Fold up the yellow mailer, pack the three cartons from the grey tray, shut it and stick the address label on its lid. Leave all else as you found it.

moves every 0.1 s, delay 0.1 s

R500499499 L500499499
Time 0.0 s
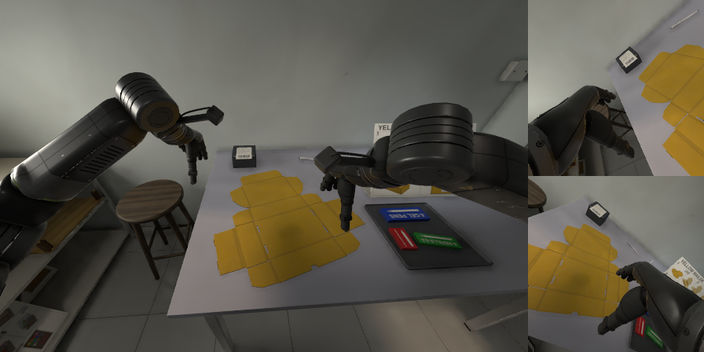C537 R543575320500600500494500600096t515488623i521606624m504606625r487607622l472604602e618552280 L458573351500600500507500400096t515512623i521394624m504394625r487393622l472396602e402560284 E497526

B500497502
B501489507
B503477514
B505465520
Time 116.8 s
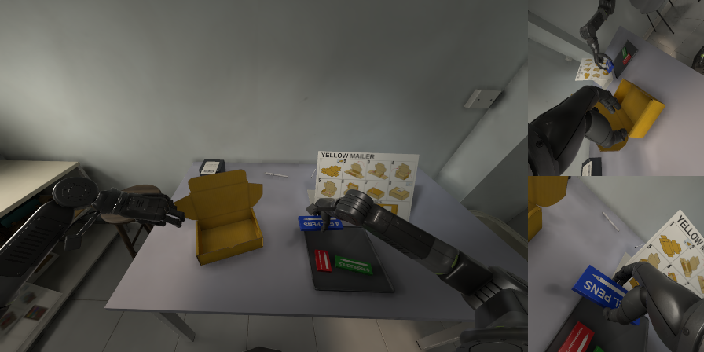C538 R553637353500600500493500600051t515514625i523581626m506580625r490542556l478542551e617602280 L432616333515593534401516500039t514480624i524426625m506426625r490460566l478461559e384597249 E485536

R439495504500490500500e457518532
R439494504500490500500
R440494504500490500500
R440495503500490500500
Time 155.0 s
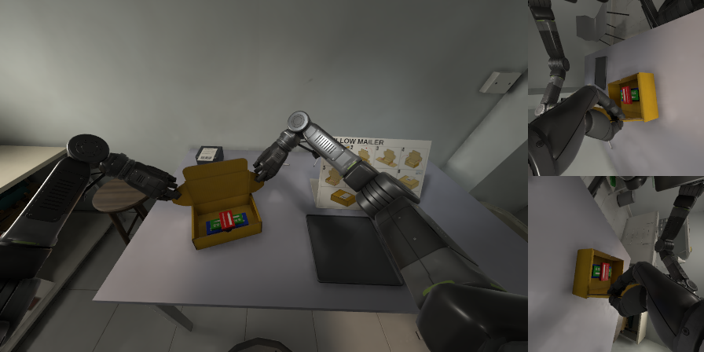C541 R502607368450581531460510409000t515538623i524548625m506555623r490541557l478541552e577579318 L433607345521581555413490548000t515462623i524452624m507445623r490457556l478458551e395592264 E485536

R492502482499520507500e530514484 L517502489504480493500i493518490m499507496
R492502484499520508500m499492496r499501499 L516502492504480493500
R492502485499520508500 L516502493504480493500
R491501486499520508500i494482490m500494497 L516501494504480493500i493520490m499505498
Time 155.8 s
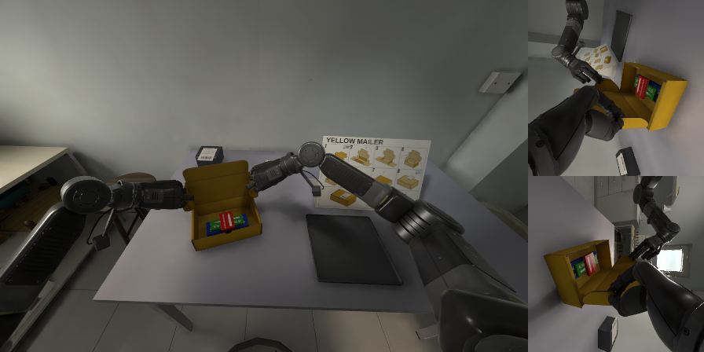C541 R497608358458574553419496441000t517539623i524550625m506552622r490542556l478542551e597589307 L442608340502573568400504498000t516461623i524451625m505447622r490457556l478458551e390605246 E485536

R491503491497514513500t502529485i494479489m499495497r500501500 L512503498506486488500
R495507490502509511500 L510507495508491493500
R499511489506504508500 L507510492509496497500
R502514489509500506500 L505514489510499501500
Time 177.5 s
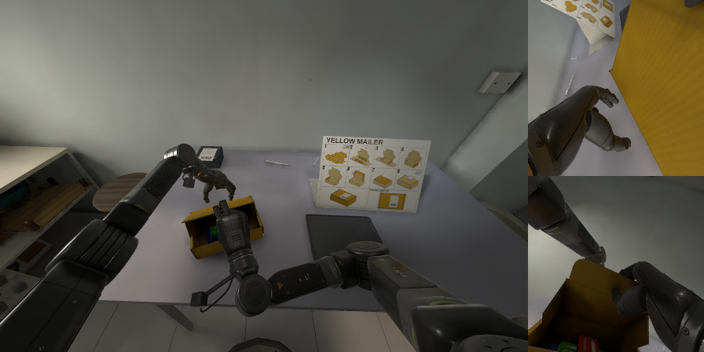C541 R473607327458542580490410542000t517552615i523562624m505563624r490540556l479540553e572616298 L461633366492600497406491467073t515497624i524409626m506409625r491459566l479460560e428585287 E485536

R499500499t497471510i501503501r500500512l501499507
R498502499500500497500t497468509i501503501m501503501r500501514
R498500500499500496500t499490503i501500501m500499500r499503510
R498490504495500495500t500502500i500497500m500496499r499503508
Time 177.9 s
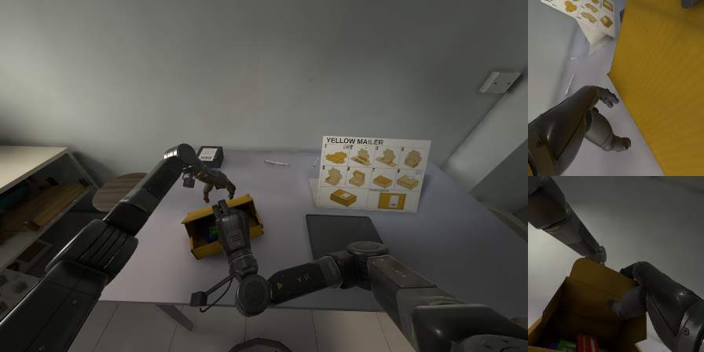C541 R473608327459543580490410543027t515527625i524569626m507569627r491538563l479539558e572616298 L461633366492600497406492467073t515497624i524409626m506409625r491459566l479460560e428585287 E485536

R498480509489500495500t501509499i500497500m499495498r499502504
R497477512486500495500t501516496i499492498m499490496r499502500l500500499
R497481513485500495500t503525491i498486496m498484494r500500498l500500498e490485516
R496484513485500495500t504533485i497480494m498479491r500500497l500500497
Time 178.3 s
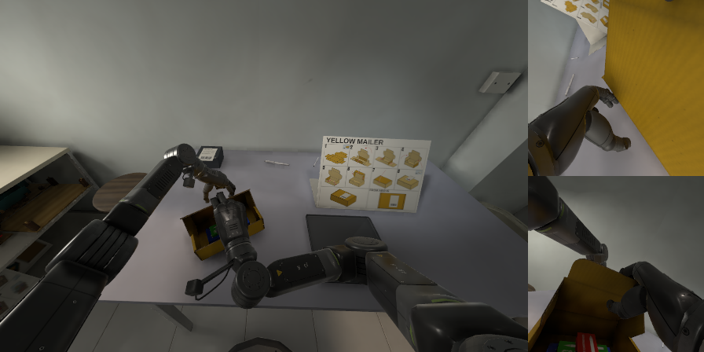C541 R472603330461554575485416553023t515532624i524570626m507571627r490539566l479540559e570614301 L461633366492600497406492467073t515497624i524409626m506409625r491459566l479460560e428585287 E485536

R496485514485500495500t503526487i497483494m499481491r500500497
R496488513486499495500t502515492m499484492r500500497l501500498
R496490513487499495500t502510496i499490497m499486494r500500497l501501498
R496492514487500495500t502509496m499487494r500501497l501501498
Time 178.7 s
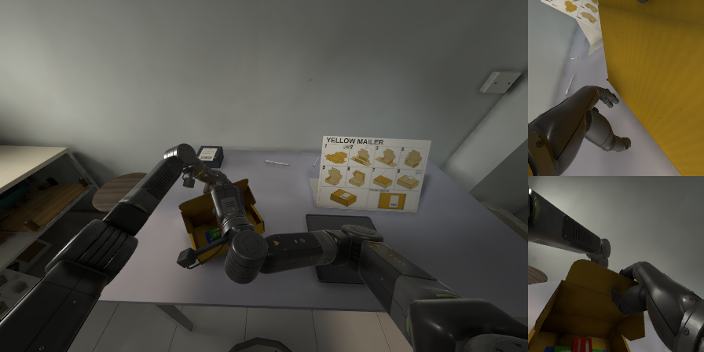C541 R471599335465569563481429568000t516551618i522561624m507563625r491538561l479540556e566609306 L461633366492600497406491467073t515497624i524409626m506409625r491459566l479460560e428585287 E485536

R496494514488500496500t501506497i500492497m500489495l500500498
R496499511492500497500t501502499i499495498m500492496r499501499l500500498
R497505508496500498500t500498501i499497499m499495497r499501499l500500498
R498510507t499495502i500499500m499497498
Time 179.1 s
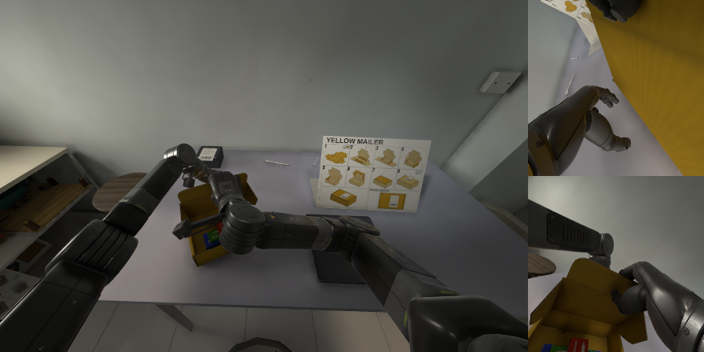C541 R469597340468580551478441578000t517550618i523561624m507563625r491539558l479540553e562605309 L461633366492600497406491467073t515497624i524409626m506409625r491459566l479460560e428585287 E485536

R499513507t499494503i500499500r500502500l500501499e504500499
R500511506499500499500t501506497i499494498m500493497
Rt503518490i498488495m499486494r499502501l500501500
R501508502t503520489i498487495r499502501
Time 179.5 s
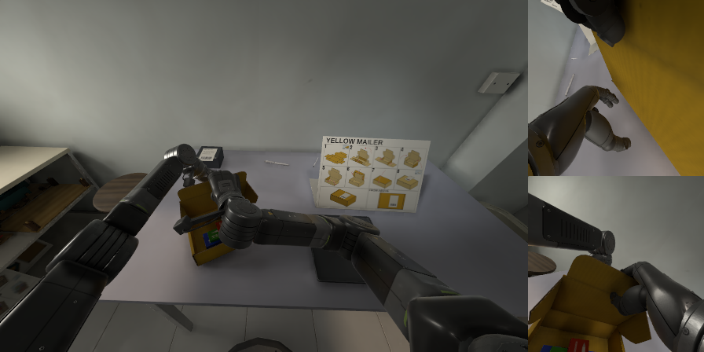C541 R468599343468580551477441578001t516546620i523562624m506563624r491540556l479541552e562605310 L461633366492600497406492467073t515497624i524409626m506409625r491459566l479460560e428585288 E485536

Ri498487496m499485494
Rt502517491r500502501l500500499
Rm499485493
Rm499484493r499502500
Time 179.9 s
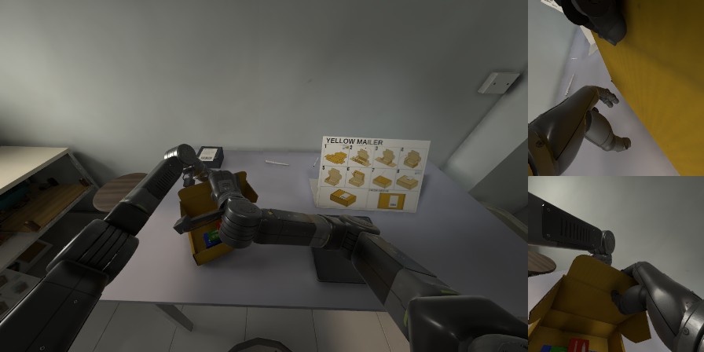C541 R469599343469580551477442578000t516549619i523560623m506562624r490541556l478542552e562605310 L461633366492600497406492467073t515497624i524409626m506409625r491459566l479460560e428585288 E485536

hold
hold
R502508498501500500500
R503509495503500502500
R504511493505500502500
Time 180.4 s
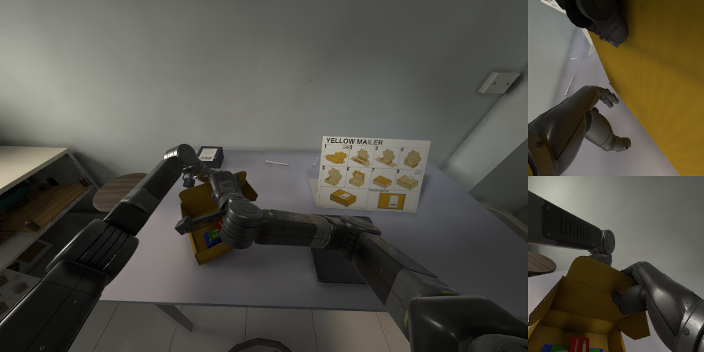C541 R469600343467579552478441577000t516549619i522560624m507562624r490542555l478542551e563605309 L461633366492600497406492467073t515497624i524409626m506409625r491459566l479460560e428585288 E485536

R504511493505500502500
R505512492505500503500
R505513492506500503500
R506514490506500503500t503515492m498483491
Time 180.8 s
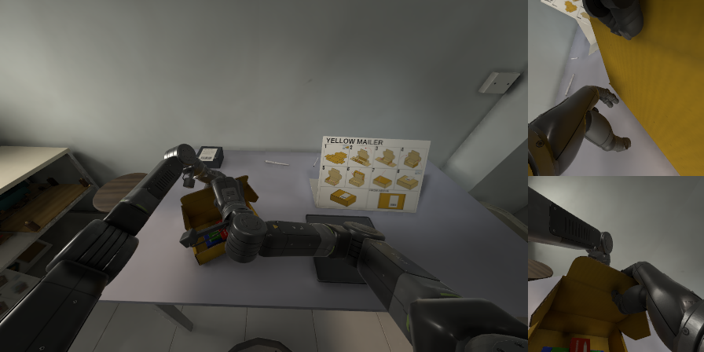C541 R470601340464573558481434572000t516550619i522560624m507563625r490542555l478542551e566608307 L461633366492600497406492467073t515497624i524409626m506409625r491459566l479460560e428585287 E485536

R506515490505500503500t503516491m499484493
R505514492
R502513495500500500500
hold
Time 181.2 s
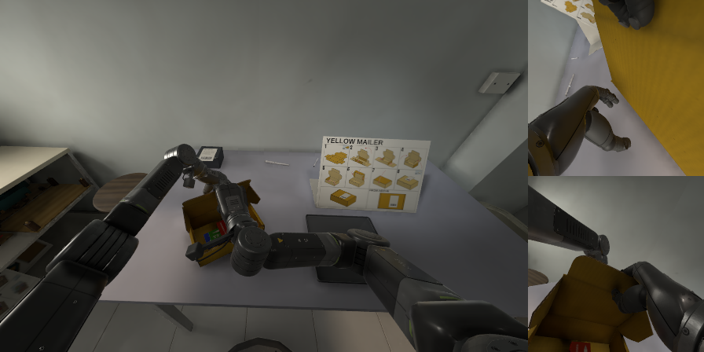C541 R471602339461567563484428567000t516552618i523562625m508565625r490542555l478542551e569611304 L461633366492600497406492467073t515497624i524409626m506409625r491459566l479460560e428585288 E485536

hold
hold
R498504502493500495500 L497498497496497498500
R496497507487500492500e486486514 L493497494492494497500
R494493509485500490500e482481518 L491497493490492496500
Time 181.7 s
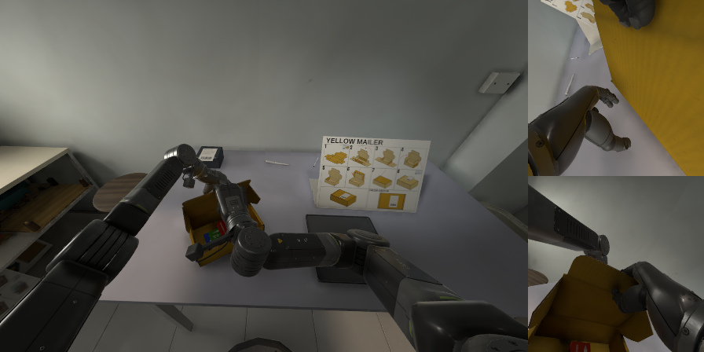C541 R471602339461568562483429568000t517552618i523562624m508565625r490542555l478542551e569611304 L461633366493600496406492466073t515497624i524409626m506409625r491459566l479460560e428585288 E485536

R494492509487500492500m498484493 L490498492490492496500
R495493508490500494500t503517490i499488495 L490498492489492495500
R496494505492500496500i499489496m498485494 L490497492489492495500
R496495504494500496500 L491497492489492495500
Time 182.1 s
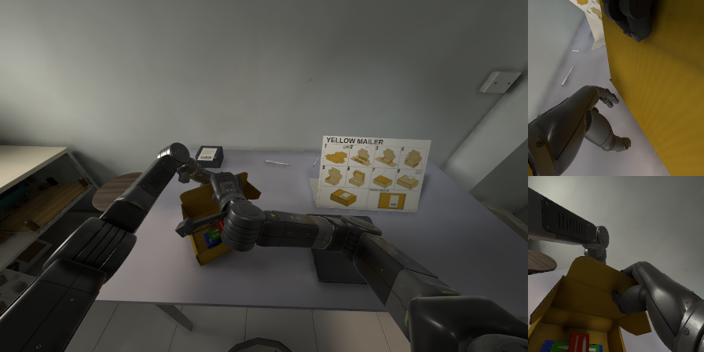C541 R470599341469581549477443579000t516550619i523560624m507563624r490542555l478542551e563605309 L458632362500598482410492458073t515497624i524409626m506409625r491459566l479460560e428583287 E485536

R497496504495500497500 L492498491490493496500
R497496505495500497500 L495499491491495496500
R497496505495500497500 L499500492493498497500
R497496505495500497500 L503501493495499497500
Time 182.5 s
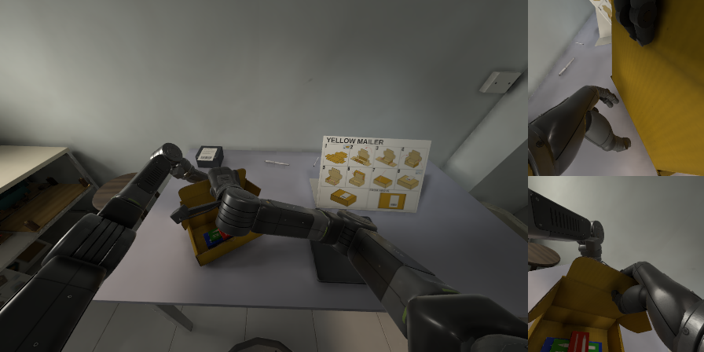C541 R469598343473586543474451583000t516550619i523560624m507563625r490542555l478542551e560602311 L455632359508595469414491451073t515497624i524409626m506409625r491459566l479460560e428581288 E485536

R497496505495500497500 L504501494496500498500
L502501495497500498500
hold
R500499499 Li500500499
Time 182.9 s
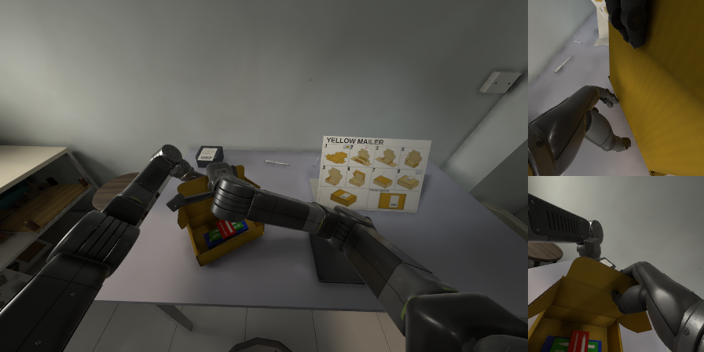C541 R467597345476590538473457586000t516550619i523560624m507563625r490542555l478542551e557600312 L456632357511592464414491450073t515497624i524409626m506409625r491459566l479460560e431580289 E485536

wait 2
Rt504518489
hold
R500499500
L501499497
Li501500501
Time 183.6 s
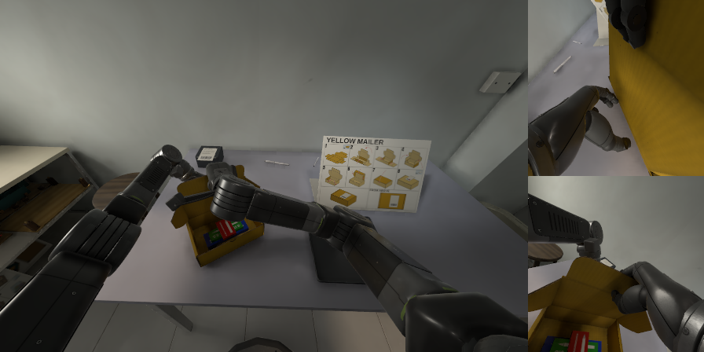C541 R467597345476589538473457586000t516550619i523560624m507563625r490542555l478542551e557600312 L456632357512592463413491451073t515497624i523409625m506409625r491459566l479460560e431580289 E485536

hold
hold
hold
R499502502501500500500
R497504504503500501500
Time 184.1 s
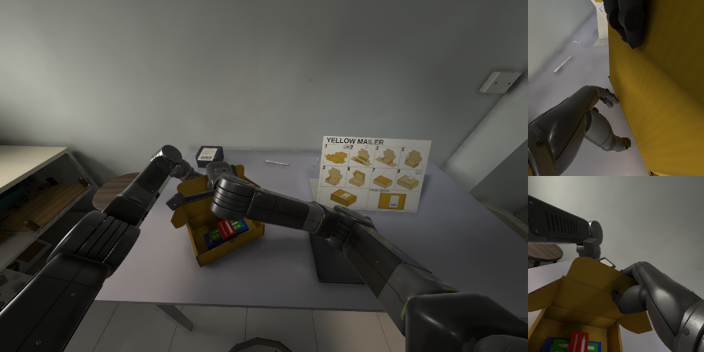C541 R467597345476589538473457586000t516550619i523560624m507563625r490542555l478542551e557600312 L456632357512592463414491450073t515497624i523409626m506409625r491459566l479460560e430581289 E485536

R498506503508500504500
R500508499513500507500
R501510497517500509500e519517489
R502510497518500510500 Li502501499
